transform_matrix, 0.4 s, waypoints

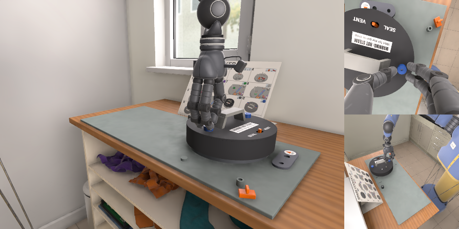R 695 -259 110, 1 0 -100, -91 -42 -1, 22, tips 0 -23 176, 15 22 178, -15 22 178. Base. Camera 362 -701 278, 43 86 -27, 89 -45 -1
matrix: 0.420 -0.908 0.005 0.695 -0.908 -0.419 0.002 -0.259 0.001 -0.006 -1.000 0.110; gripper: 0.022; thumb: 0.000 -0.023 0.176; index: 0.015 0.022 0.178; middle: -0.015 0.022 0.178
base: 0.000 0.000 0.000

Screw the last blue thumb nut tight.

matrix: 0.939 -0.344 -0.005 0.694 -0.344 -0.939 -0.017 -0.257 0.001 0.018 -1.000 0.110; index: 0.015 0.021 0.178; middle: -0.015 0.023 0.178
